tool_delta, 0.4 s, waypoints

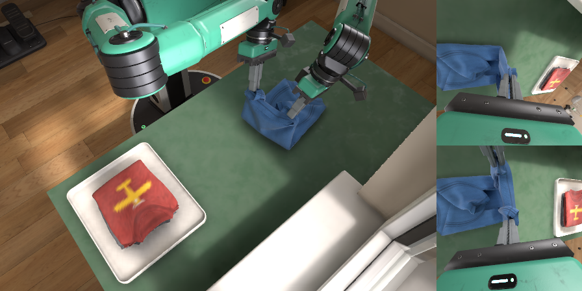R 76 698 583, -6 89 -45, -64 -38 -67, 2. L 172 697 493, -39 91 -16, -63 -39 -67, 5. Base. Camera 846, -3 87 50, 100 3 0

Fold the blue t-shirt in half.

R501476498494500498498 L500476496494501502502 B500500500
